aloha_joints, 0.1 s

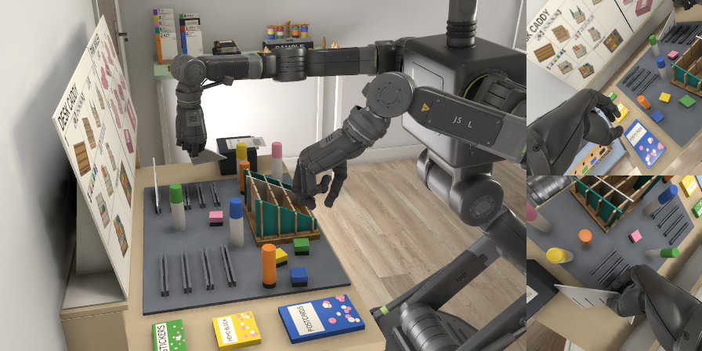R joints 92 13 -76 40 77 -94 -74, 639 -201 136, 14 -59 -79, -10 79 -61, 0, tips 16 40 124, 23 54 125, 7 54 125, -10 42 56, -22 42 51. L joints 116 79 -94 116 87 -69 24, 450 340 239, 0 0 -100, -97 25 0, 14, tips 15 -32 125, 23 -62 125, 6 -61 126, -10 -40 66, -21 -39 59. Torso joints 254. Base. Camera 693 1106 676, -17 -88 -44, -98 19 -2
[2.028, 1.386, -1.647, 2.018, 1.513, -1.209, 0.416, 0.15, 0.015, -0.032, 0.125, 0.023, -0.062, 0.125, 0.006, -0.061, 0.126, -0.010, -0.040, 0.066, -0.021, -0.039, 0.059, 1.604, 0.233, -1.320, 0.698, 1.340, -1.641, -1.293, 0.00, 0.016, 0.040, 0.124, 0.023, 0.054, 0.125, 0.007, 0.054, 0.125, -0.010, 0.042, 0.056, -0.022, 0.042, 0.051, 0.254, 0.000, 0.000, 0.000]

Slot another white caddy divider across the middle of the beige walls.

[2.028, 1.385, -1.647, 2.018, 1.513, -1.209, 0.417, 0.14, 0.015, -0.032, 0.125, 0.023, -0.062, 0.125, 0.006, -0.061, 0.126, -0.010, -0.040, 0.066, -0.021, -0.040, 0.059, 1.603, 0.236, -1.321, 0.705, 1.340, -1.643, -1.289, 0.00, 0.017, 0.056, 0.118, 0.022, 0.046, 0.123, 0.006, 0.048, 0.122, -0.010, 0.042, 0.056, -0.021, 0.042, 0.050, 0.254, 0.000, 0.000, 0.000]
